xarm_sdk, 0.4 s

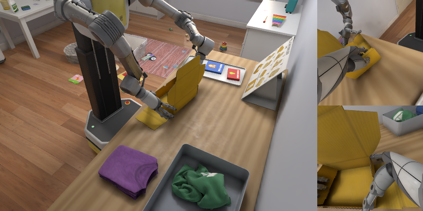R 555 -55 812, 0 75 -66, 95 -21 -24, 104, tips 6 -40 114, 42 129 126, 6 148 124, -12 144 108. L 530 219 805, 0 -1 -100, 12 99 -1, 26, tips 27 -90 114, 34 -130 125, 6 -134 134, -21 -132 127. Base. Camera 1130 -756 1633, -48 55 -68, 75 66 0
right.set_servo_cartesian([555.1, -54.9, 812.2, -160.2, -45.8, 63.2])
right.set_gripper_position(850)
right.move_thumb(5.7, -39.6, 114.3)
right.move_index(42.2, 129.4, 125.7)
right.move_middle(5.6, 148.3, 124.1)
right.move_ring(-11.8, 143.7, 108.2)
left.set_servo_cartesian([530.1, 218.8, 804.8, -179.6, 0.2, 173.4])
left.set_gripper_position(213)
left.move_thumb(26.8, -89.9, 114.0)
left.move_index(33.8, -129.9, 124.7)
left.move_middle(5.8, -134.3, 134.3)
left.move_ring(-21.1, -131.8, 127.2)
base.move(0.0, 0.0, 0.0)

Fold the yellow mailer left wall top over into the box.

right.set_servo_cartesian([555.3, -54.0, 807.7, -162.7, -46.6, 65.1])
right.move_thumb(5.7, -35.8, 117.1)
right.move_index(42.3, 125.3, 128.6)
left.set_servo_cartesian([530.7, 218.6, 805.0, -179.7, 0.2, 173.4])
left.set_gripper_position(0)
left.move_thumb(28.2, -95.4, 108.5)
left.move_index(30.3, -107.4, 132.7)
left.move_middle(5.9, -106.4, 141.6)
left.move_ring(-19.2, -112.7, 132.5)
base.move(0.2, 0.0, 0.0)
